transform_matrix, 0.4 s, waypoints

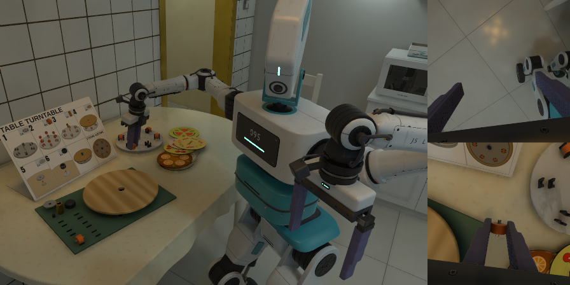R 340 -600 102, 11 -16 -98, -84 -54 -1, 27. L 270 385 342, 0 0 -100, 0 -100 0, 128. Base. Camera 711 696 820, -46 -76 -47, -87 50 5
right matrix: 0.532 -0.839 0.113 0.340 -0.824 -0.544 -0.160 -0.600 0.195 -0.008 -0.981 0.102; gripper: 0.027
left matrix: 1.000 0.001 0.001 0.270 0.001 -1.000 -0.003 0.385 0.001 0.003 -1.000 0.342; gripper: 0.128
base: 0.000 0.000 0.000

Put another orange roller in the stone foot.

right matrix: 0.172 -0.984 0.039 0.238 -0.965 -0.176 -0.196 -0.704 0.200 -0.004 -0.980 0.093; gripper: 0.018
left matrix: 1.000 0.001 0.000 0.270 0.001 -1.000 -0.002 0.385 0.000 0.002 -1.000 0.342
